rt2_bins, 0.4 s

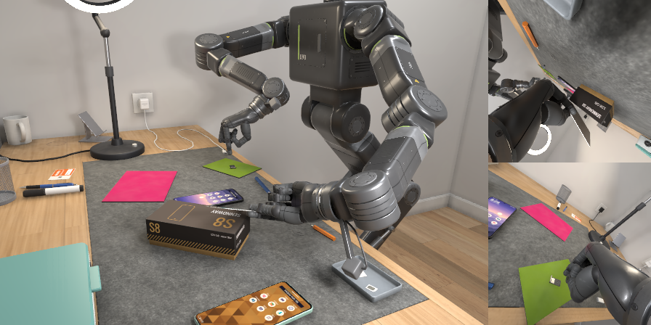R 370 39 52, 20 0 -98, 93 -30 19, 0, tips 21 44 80, 17 47 124, 6 44 74, -10 40 66, -22 39 60. L 497 462 70, 82 -56 -9, 53 71 47, 0, tips 7 -52 119, 19 -43 122, 6 -45 63, -10 -43 56, -22 -41 51. Camera 765 1015 377, -39 -86 -32, -91 41 1

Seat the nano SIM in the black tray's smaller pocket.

0 132 116 137 128 128 128 255 128 128 128 128 129 128 128 128 128 128 128 128 128 128 128 128 129 126 128 130 128 254 127 138 131 127 118 132 128 128 129 128 128 129 129 130 130
